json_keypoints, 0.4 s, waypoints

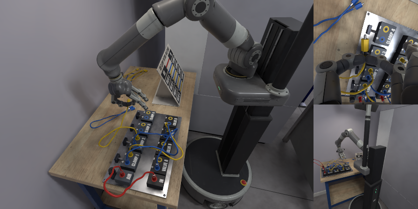R 634 129 166, -15 -12 -98, -99 -5 16, 0, tips 0 -13 159, 30 95 176, 0 7 161, -30 95 176. Base. Camera 430 793 747, 6 -76 -65, -100 -6 -2
{"arm": {"points": [651.6, 143.9, 283.4, 643.6, 129.6, 164.1, 623.9, 128.6, 167.2], "thumb": [0.0, -12.9, 159.0], "index": [30.3, 95.3, 176.3], "middle": [0.0, 7.5, 161.1], "ring": [-30.3, 95.1, 176.3]}, "base": [0.0, 0.0, 0.000]}

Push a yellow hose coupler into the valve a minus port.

{"arm": {"points": [581.6, 174.2, 356.0, 572.1, 174.9, 236.0, 552.1, 176.7, 239.3], "thumb": [0.0, 6.0, 146.0], "index": [30.3, 94.3, 176.3], "middle": [0.0, -20.5, 140.1], "ring": [-30.3, 94.1, 176.3]}, "base": [0.1, 0.0, 0.000]}
